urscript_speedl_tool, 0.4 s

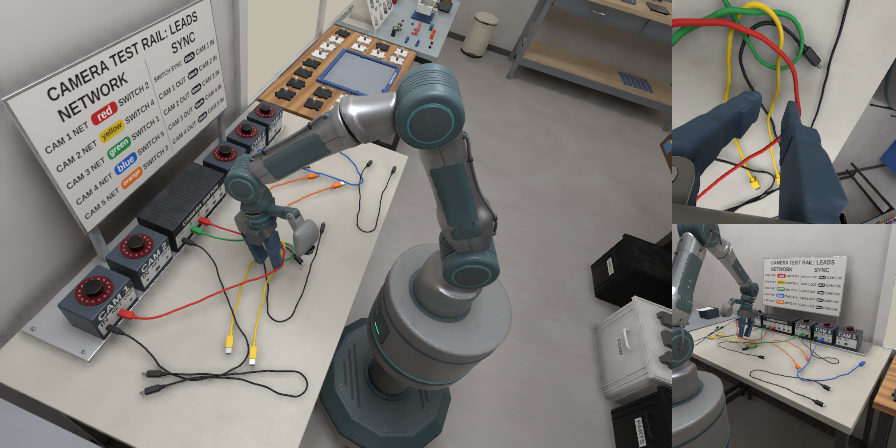R -15 786 548, 29 95 -13, 86 -31 -39, 28. Base. Camera 842, 13 74 66, 99 -17 0

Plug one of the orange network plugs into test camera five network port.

speedl(in_tool([0.101, -0.006, -0.067, 0.00, -0.44, 1.26]), a=5)
rq_move(176)
set_base([0.000, 0.000, 0.000])
